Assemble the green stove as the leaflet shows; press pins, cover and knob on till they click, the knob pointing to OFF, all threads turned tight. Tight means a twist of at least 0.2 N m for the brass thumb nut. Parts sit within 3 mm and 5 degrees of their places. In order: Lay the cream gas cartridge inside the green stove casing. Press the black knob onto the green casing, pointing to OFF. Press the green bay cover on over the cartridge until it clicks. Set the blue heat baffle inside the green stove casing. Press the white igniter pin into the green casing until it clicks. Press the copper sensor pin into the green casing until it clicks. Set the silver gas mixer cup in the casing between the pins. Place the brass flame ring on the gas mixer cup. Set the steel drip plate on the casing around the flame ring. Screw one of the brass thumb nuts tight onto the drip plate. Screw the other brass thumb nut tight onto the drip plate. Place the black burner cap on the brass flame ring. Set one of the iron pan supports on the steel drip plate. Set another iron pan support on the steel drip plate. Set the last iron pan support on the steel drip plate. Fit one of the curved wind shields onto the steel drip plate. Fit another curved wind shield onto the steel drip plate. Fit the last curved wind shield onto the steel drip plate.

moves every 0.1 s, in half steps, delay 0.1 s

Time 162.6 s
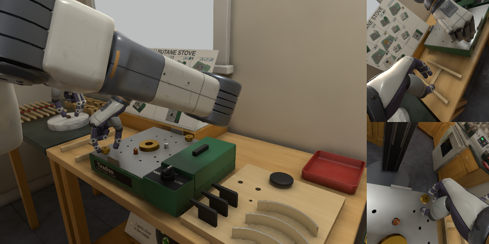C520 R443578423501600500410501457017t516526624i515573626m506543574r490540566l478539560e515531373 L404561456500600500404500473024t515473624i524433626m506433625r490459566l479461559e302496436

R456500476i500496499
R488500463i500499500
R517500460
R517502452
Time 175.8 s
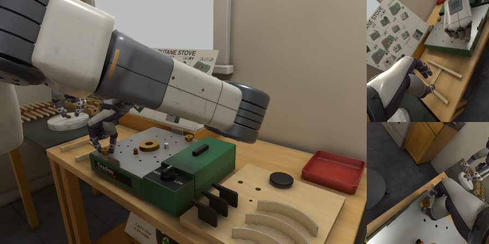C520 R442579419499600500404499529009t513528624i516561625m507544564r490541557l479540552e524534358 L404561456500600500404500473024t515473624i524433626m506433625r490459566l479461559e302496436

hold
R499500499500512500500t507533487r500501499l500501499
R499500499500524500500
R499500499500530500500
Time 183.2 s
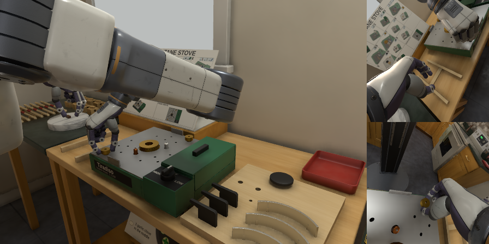C520 R441579419501600500408500460012t514527624i515564625m507543574r490540566l479539560e516530372 L404562456500600500404500473024t515473624i524433626m506433625r490459566l479461559e302496436

R500500500500530500500t505533487m500500497r500500497
R499498499500532500500m500500497r500500497l501500497
R499498499500532500500t508532487m500500497e518496479
R500498497500530500500t509532487m500500497r500500497
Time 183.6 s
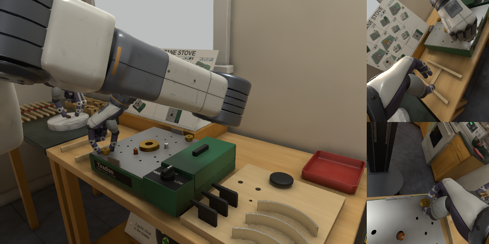C520 R441579419500600500402500479008t511529624i516561625m507543570r490540562l479539556e519531368 L404561456500600500404500473024t515473624i524433626m506433625r490459566l479461559e302496436

R501498499500530500500t511533487m500500497r500500497l500500498
R500498497500532500500
R499498499500530500500t513532487i505472487m500500497r500501497l500501498
R499498499500520500500
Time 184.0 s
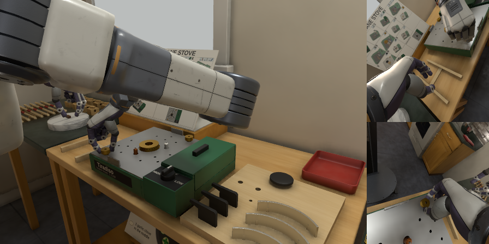C520 R441579419500600499400500500008t508530624i516561625m507544566r491540559l479539553e522530364 L404562456500600500404500473024t515473624i524433626m506433625r490459566l479461559e302496436

Rt516532487m500501497l500501499
R500498497
Rt517532487r499501499l500501499
hold
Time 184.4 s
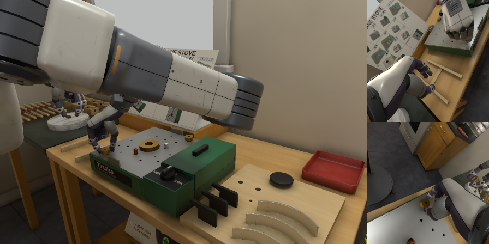C520 R441579419500600499400500508008t507530623i517561625m507544563r491541557l479540552e523530363 L404562456500600500404500473024t515473624i524433626m506433625r490459566l479461559e302496436

R500500497500506500500t518541479i507465480r499501499l500501499
R500500497500514500500t519543477i508463478r500502499
R500498497500522500500t519544476l500501500
R499498496500526500500
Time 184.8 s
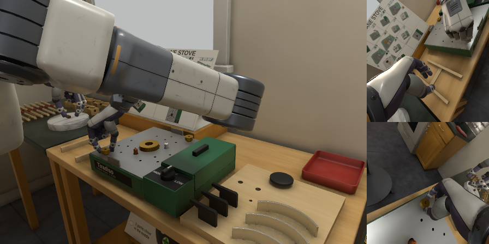C520 R441579420500600500401500512007t508531623i516560625m507545563r490542556l478541551e523531362 L404562456500600500404500473024t515473624i524433626m506433625r490459566l479461559e302496436

R499498496500526500500
R499498496500526500500
R499498496500526500500t521543476m500501500
R499498496500526500500
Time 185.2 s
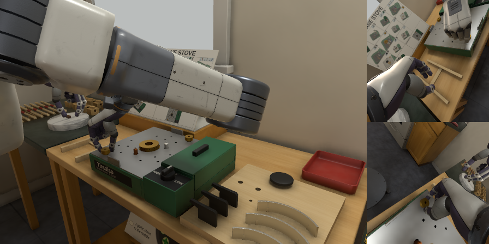C520 R442579420500600500404500529006t508531623i516560624m507544563r490543556l478542551e524531359 L405562456500600500404500473024t515473624i524433626m506433625r490459566l479461559e302496436

R499498496500528500500
R500500494501526499500t505530482i507470481
R500500497500520500500t504530483
R500502500500510500500t499496504i499506504m499498511r500497510l501497509
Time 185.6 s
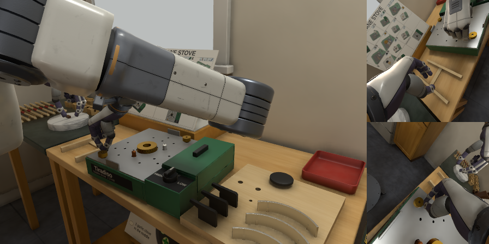C520 R441579419500600500411500545000t516543620i517551621m507545563r490543556l478542551e525532357 L404561456500600500404500474024t515473624i524433626m506433625r490459566l479461559e302496436

Rt502497504i499506504
Rt503499504i499504503
Rt502502501i500498501l500500502
Rt501493500i499503500r500500501
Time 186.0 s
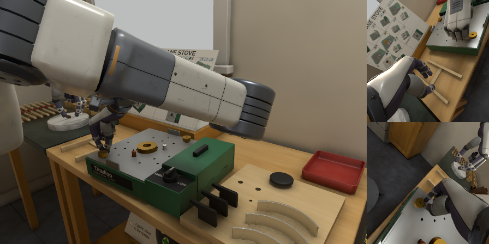C520 R441579420500600500413500549000t514540624i516555625m506543573r490540565l479539559e526532356 L404562456500600500404500473024t515473624i524433626m506433625r490459566l479461559e302496436

Rt502477499i499517499
Rt501478500
Rt501480500i499514500
Rt500495500
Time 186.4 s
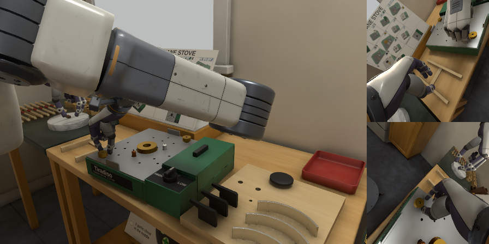C520 R441579420500600500413500549019t515522624i516569625m506543574r490540566l479539560e526532356 L404562456500600500404500473024t515473624i524433626m506433625r490459566l479461559e302496436

R499500499t500501500
R499496499t500504500
R500480500
R500464500500498500500
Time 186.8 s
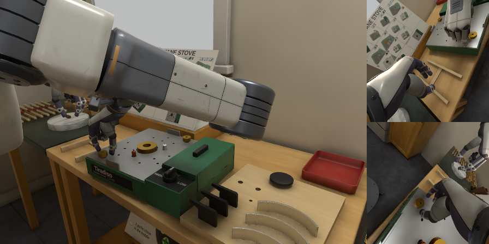C520 R441579419500600500413500549023t515520624i515572625m506543574r490540566l479539560e526532356 L404561456500600500404500473024t515473624i524433626m506433625r490459566l479461559e302496436

R500464500500482500500
R501476499500464500500
R501488501500448500500
R500496500500440500500
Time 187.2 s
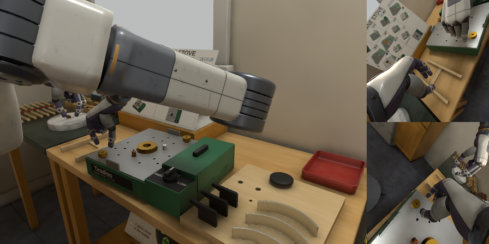C520 R441573419500600500408500539021t515521624i515572625m506543574r490540566l479539560e526529358 L404561456500600500404500473024t515473624i524433626m506433625r490459566l479461559e302496436

R500498500500436500500
R500498497499436499500
R501498499499436499500
R500498500500436500500
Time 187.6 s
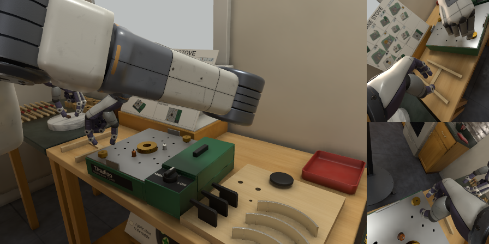C520 R441572419500600500400500493021t515521624i515572625m506543574r490540566l479539560e521528367 L404561456500600500404500473024t515473624i524433626m506433625r490459566l479461559e302496436

R500500500500444500500
R500500500500456500500
R500500500500474500500
hold
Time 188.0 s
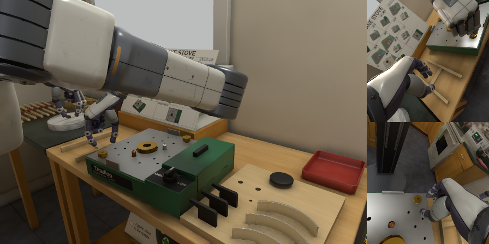C520 R441572419500600500408500461021t515521624i515572625m506543574r490540566l479539560e517528373 L404562456500600500404500473024t515473624i524433626m506433625r490459566l479461559e302496436

hold
hold
hold
R498506487501498499500t500503500i500497500
R497512475501494499500t500510499i501489498m500500499r500500499l500500499
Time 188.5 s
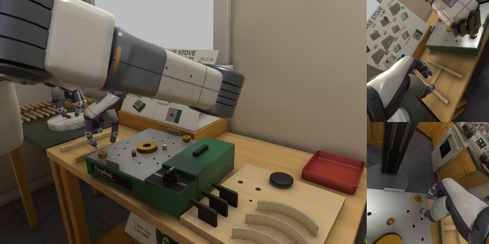C520 R441572419500600500410500457021t515521624i515572625m506543574r490540566l479539560e516528374 L404561456500600500404500474024t515473624i524433626m506433625r490459566l479461559e302496436

R497520472500492500500t500502500i500498500m500500501r499500500l501500500
R498524479500494500500t501513497i502486496m500500499r500500499l500500499e504504493
R499528490t499497501i499504501m500500501r500500501l500500501
R500526497
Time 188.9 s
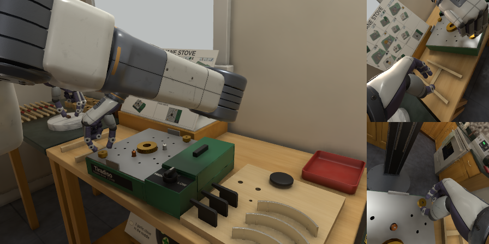C520 R441575414500600500412500453012t516528624i516565625m506543574r490540566l479539559e517529372 L404561456500600500404500473024t515473624i524433626m506433625r490459566l479461559e302496436

R500518500i498509502
Rt500495501
R500502500t500498500 L500500500
Rt500499500
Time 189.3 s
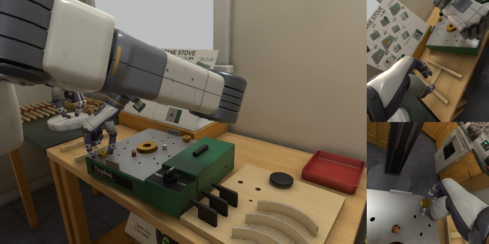C520 R441579414500600500412500453017t515524625i515569625m506543574r490540566l478539560e517530371 L404562456500600500404500473024t515473624i524433626m506433625r490459566l479461559e302497436

Rt500501500
Rt500506500i500495500
hold
Rt500506500i500495500
Rt500500499i500494500
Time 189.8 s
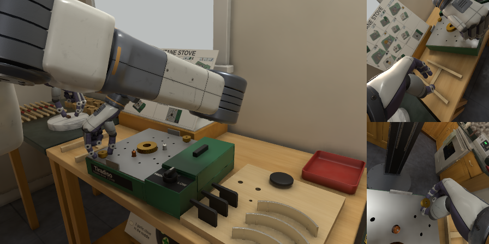C520 R441579414500600500412500453013t515527625i515567626m506543574r490540566l478539560e517530371 L404561456500600500404500473024t515473624i524433626m506433625r490459566l479461559e302496436

Ri500494500
Rt501513497i502489497m500500499r500500499l500500499
Rt503525492i504479491m500500497r500500497l501500497
Rt502523494i503482493
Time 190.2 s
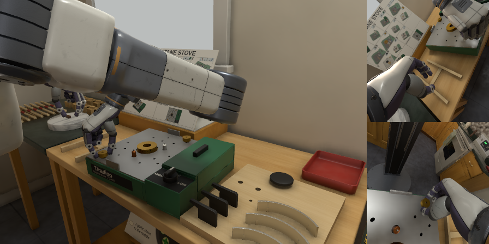C520 R441579414500600500412500453012t515527624i515563626m506543574r490540566l478539560e517530371 L404561456500600500404500473024t515473624i524433626m506433625r490459566l479461559e302496436

Rt502517495i502487495m500500497r500500497
Rt502516496m500500497r500500497l501500497
R499500501500506500500m500500497
R499500501500518500500m500500497r500500497
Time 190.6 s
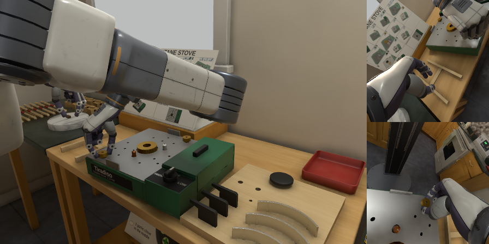C520 R441579414500600500412501453010t514529624i516563625m506543570r490540563l479539557e517530371 L404561456500600500404500473024t515473624i524433626m506433625r490459566l479461559e302496436

R500498500500526500500m500500497r500500497l500500498
R500498500500530500500t503518495i502485495m500500497l500500498
R499500501500530500500t504521494i502481494m500500497r500501497l500500498
R499500501500532500500t506524492i503478492m500500497l500501498
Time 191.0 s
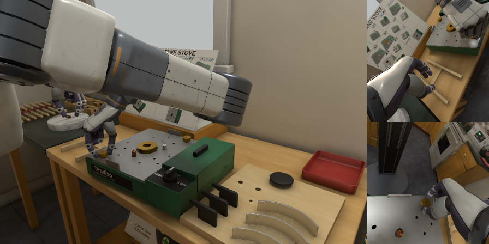C520 R441579414501600500405501469010t512529624i517564625m506544566r490540559l479539553e520531367 L404561456500600500404500474024t515473624i524433626m506433625r490459566l479461559e302497436

R499500501500532500500t507527490i503475490m500501498
R500500500500532500500t509530488i504473488m500501498r500501499
R500500500500532500500t510533486i504470486m500501499l500501499
R499500496500530500500t510532487r499501499
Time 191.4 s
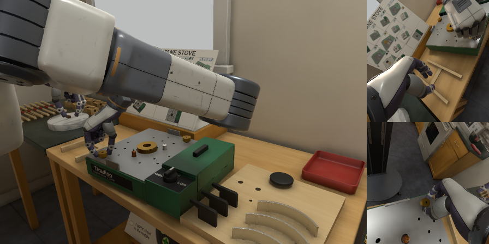C520 R441579414501600500401501490008t511530624i515562625m506544563r490541557l479540552e522531363 L404562456500600500404500473024t515473624i524433626m506433625r490459566l479461559e302497436

R499498496500524500500i505472487r499501499l500501499
R499498496500514500500t511531487
hold
Rt513532487r500501499
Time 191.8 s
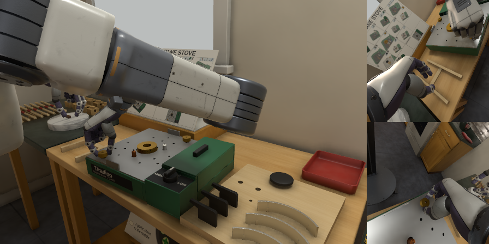C520 R441579415501600500400501503008t510530624i517562625m506545563r490542556l478541551e523531361 L404562456500600500404500473024t515473624i524433626m506433625r490459566l479461559e302497436

hold
R499500493500502500500
R499500493499510501500
R499500493499522501500t514532486i503472487
R499500493500528500500e511494483
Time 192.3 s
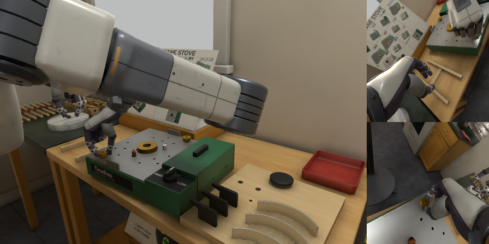C520 R441579415500600500400500506008t510531624i518562625m506545563r490543556l478541551e524532360 L404562456500600500404500473024t515473624i524433626m506433625r490459566l479461559e302496436

R497498494500528500500
R497498494500522500500t517532486i504473488
R499500499500496500500
hold
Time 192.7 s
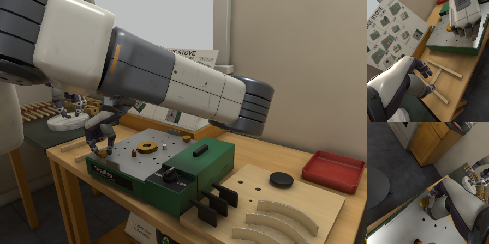C520 R441579415500600500403500524007t508531623i516561625m506545563r490543556l478541551e526531357 L404562456500600500404500473024t515473624i524433626m506433625r490459566l479461559e302496436

Rt518532486
hold
hold
R497500489499508499500t517537482i504468484
R497498486499518499500t518542477i506463479
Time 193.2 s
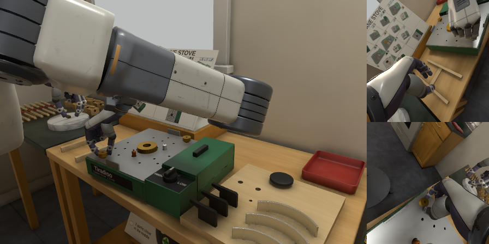C520 R441579415500600501402500518007t511531624i518561625m506545563r490543556l478541551e525531358 L404562456500600500404500473024t515473624i524433626m506433625r490459566l479461559e302496436

R497500486497524500500t519543476
R497498489499526501500t520543475
R496500487499526501500t506535480i507469480
R496500493500526500500i506472482
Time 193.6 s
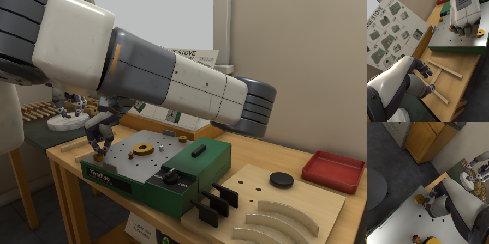C520 R441579415500600500406500534000t520542621i517550621m506545563r490543556l478541551e527532355 L405562456500600500404500474024t515473624i524433626m506433625r490459566l479461559e302496436

R497500494499526499500t496496504i498508505m500499511r500498510l501498509
R499500499500522500500t499498503i499507504
R500500500500512500500t500500503i499504503
Rt500503501i500498501r500500503
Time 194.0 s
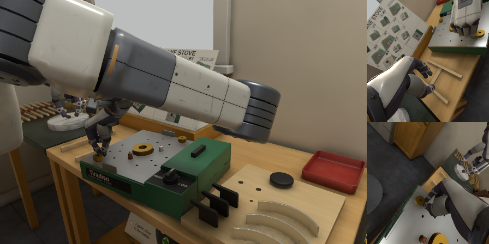C520 R441579414500600500412500547000t515540624i516554625m506543571r490540563l479539557e527532353 L404561456500600500404500473024t515473624i524433626m506433625r490459566l479461559e302496436

Rm500500501
Rt500489500i499508500
Rt501480499i499518499
hold
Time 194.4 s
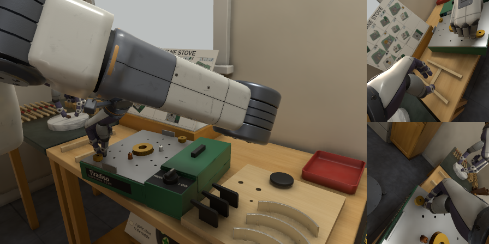C520 R441579414500600500413500549000t514540625i516555626m506543574r490540566l479539560e527533353 L404561456500600500404500473024t515473624i524433626m506433625r490459566l479461559e302496436

hold
hold
hold
R500494500
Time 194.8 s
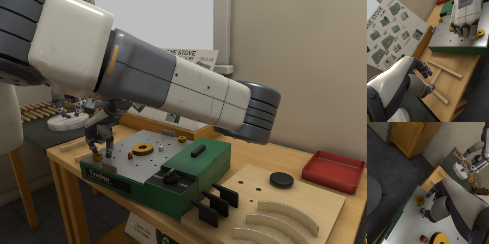C520 R441579414500600500413500549021t515522624i515572625m506544574r490540566l479539560e527533353 L404561456500600500404500473024t515473624i524433626m506433625r490459566l479461559e302496436

R500476500
R500462500500494500500
R500466500500476500500
R500478500500458500500
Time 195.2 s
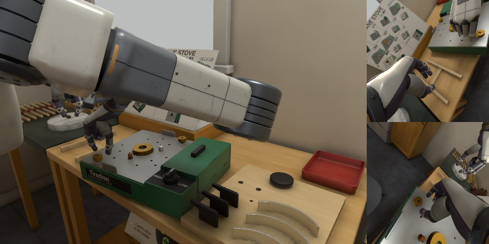C520 R441575414500600500412500548022t515521624i515572625m506544574r490540566l479539560e527531354 L404561456500600500404500473024t515473624i524433626m506433625r490459566l479461559e302496436

R500492500500444500500
R499496501500436500500
R499500501500434500500
R500498503500434500500
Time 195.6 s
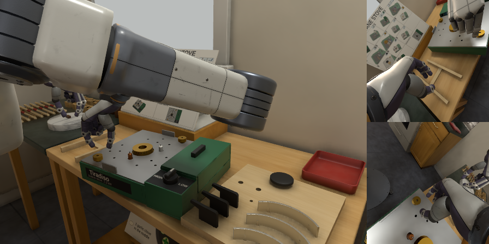C520 R441572414500600500401500515022t515521624i515572625m506544574r490540566l479539560e526528359 L404561456500600500404500473024t515473624i524433626m506433625r490459566l479461559e302496436

R501500501500434500500
R500500500500434500500
R500500500500442500500
R500500500499456499500
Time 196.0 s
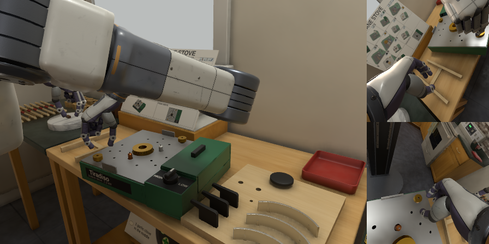C520 R441572414500600500406500466022t515521624i515572625m506544574r490540566l479539560e519528370 L404561456500600500404500473024t515473624i524433626m506433625r490459566l479461559e302496436

R500500500499476499500
hold
hold
R496504487500496500500t500501500i500499500
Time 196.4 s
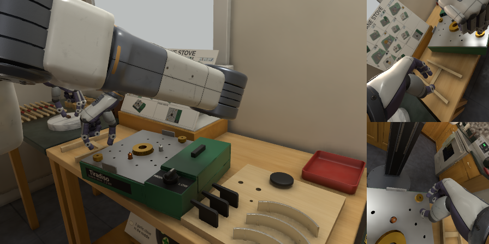C520 R441572414500600500412500452022t515521624i515572625m506544574r490540566l479539560e517528372 L404561456500600500404500474024t515473624i524433626m506433625r490459566l479461559e302496436

R491512475500492500500t500504500i500496500
R490518473500490500500t501518496i502482496m500500498r500500498l500500498
R493522479t500506499i500494499m500500499r500499500l500499500
R496526490500496500500t502520494i503481494m500500498r500500498l500500498e501504496
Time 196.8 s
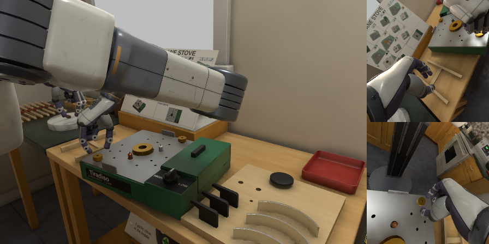C520 R440574410500600500414500448014t516526623i516567625m506543574r490540565l479539559e517529371 L404561456500600500404500474024t515473624i524433626m506433625r490459566l479461559e302496436

R499528496t499491502i498509502m500500501r500500501l500500501
R500520500
Rt498488503i497512503m500500502
Rt498487504i499508502r500500501
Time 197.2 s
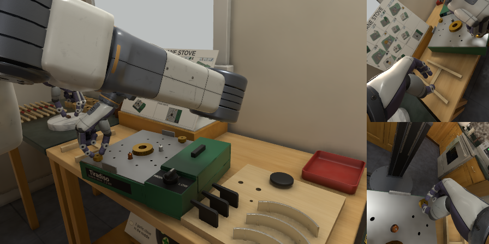C520 R439577409500600500415500447005t516533621i516564624m506543573r490540565l479539559e517529371 L404561456500600500404500473024t515473624i524433626m506433625r490459566l479461559e302496436

Rt498485504i500501500
Rt498484504
Rt498495503i500494500
Rt499497502
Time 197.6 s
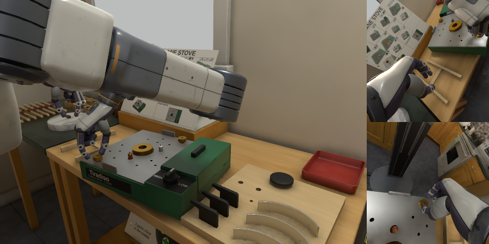C520 R439577409501600501415501447009t516532622i515570625m506543574r490540566l479539560e517529371 L404561456500600500404500473024t515473624i524433626m506433625r490459566l479461559e302496436

Rt499498502
Rt499498502i501494500
Rt499495502i501494500
Rt499492502i501493500
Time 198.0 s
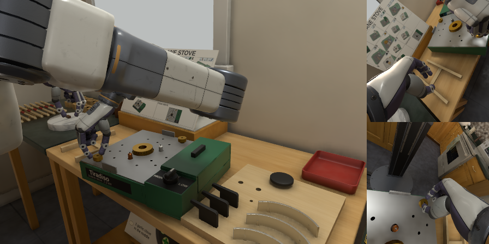C520 R439576409501600501415501447004t516535623i515564626m506543574r490540566l479539560e517529371 L404561456500600500404500474024t515473624i524433626m506433625r490459566l479461559e302496436

Rt499500500i501492497m500500499r500500499l500500499
Rm500500498r500500498
Rt499504500i501491497m500500497l501500498
Rr500500498
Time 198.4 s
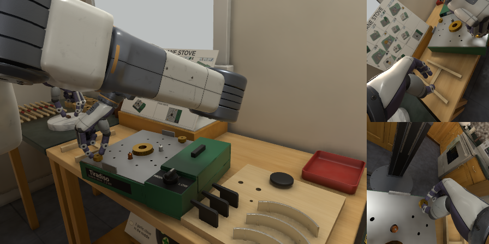C520 R439577409501600501415501447003t516534622i516561625m506544574r490540565l478539559e517529371 L404561456500600500404500474024t515473624i524433626m506433625r490459566l479461559e302496436

R501520501499506501500t499504500m500500498l500501498
R501520501499518501500t499505499i501491497m500500498r500501498
R503520500499528501500t500506499i502490497
R503520500499532501500t500508498i502490497m500500498r500501498l500500499
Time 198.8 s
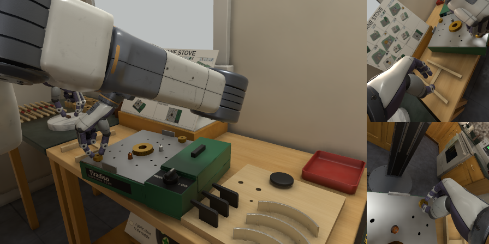C520 R439576409500600501413501451002t516534623i516558625m507544571r490540563l478540557e518529370 L404561456500600500404500473024t515473624i524433626m506433625r490459566l479461559e302496436

R503520503499532501500
R503520503497532500500t502510497i502489496l501500499
R503520503497532500500t502512497i501488496m500500499r500500499l501500499
R503520503499532501500t503513496i501487495m500500499
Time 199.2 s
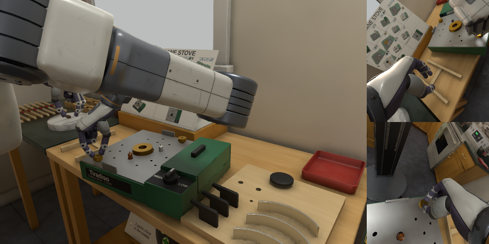C520 R439576409500600501405500470002t513534623i517557625m507544569r490541561l478540556e521530365 L404561456500600500404500473024t515473624i524433626m506433625r490459566l479461559e302496436

R503520503500532500500
R504520504500534500500t506515495i502486494m500500499r500500499l500500499
R504520504500526500500t507516495i502485494m500500498
R504520504499516501500t507518494i502484493r500501498l500501499
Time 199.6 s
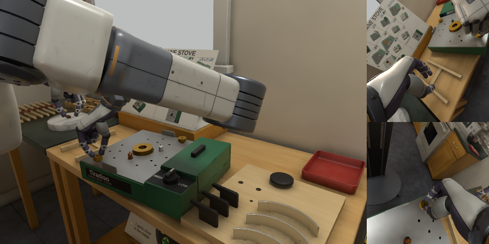C520 R439576408500600501400500492002t509533623i517556624m507544568r490541560l479540555e524531360 L404561456500600500404500473024t515473624i524433626m506433625r490459566l479461559e302496436

hold
Rt508520494i503483493l500501499
R504520504499502499500t509521493i504482492m500501499l500500499
Rt509522492i504481491r500500499
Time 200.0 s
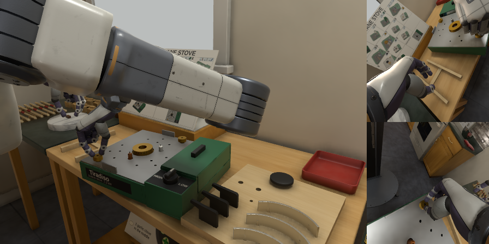C520 R439576408499600501400499496001t508533623i516556624m507544566r490542559l478541554e524531359 L404561456500600500404500473024t515473624i524433626m506433625r490459566l479461559e302496436

R504520501t508523491i502480490m500500499l500500499
R501500501500500500500
Rt510525490i503479489m500500499r499501499
hold
